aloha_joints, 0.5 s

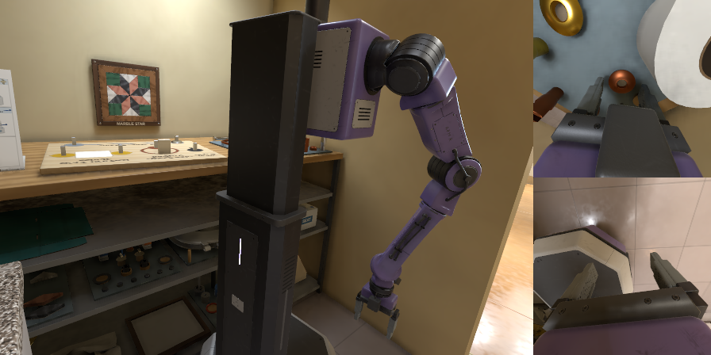R joints 39 23 39 64 -147 -26 118, 200 -240 421, 0 0 -100, 0 -100 0, 94. L joints 112 -4 -38 68 63 -69 101, 589 419 896, -1 0 -100, 85 53 -1, 64. Torso joints 757. Base. Camera -597 -453 1082, 72 64 -27, 68 -73 7
[1.952, -0.064, -0.664, 1.181, 1.096, -1.207, 1.771, 0.68, 0.687, 0.399, 0.689, 1.120, -2.565, -0.457, 2.064, 1.00, 0.757, 0.000, 0.000, 0.000]

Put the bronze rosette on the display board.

[1.917, -0.063, -0.655, 1.176, 1.094, -1.160, 1.752, 0.25, 0.687, 0.399, 0.689, 1.120, -2.565, -0.457, 2.064, 1.00, 0.757, 0.000, 0.000, 0.000]
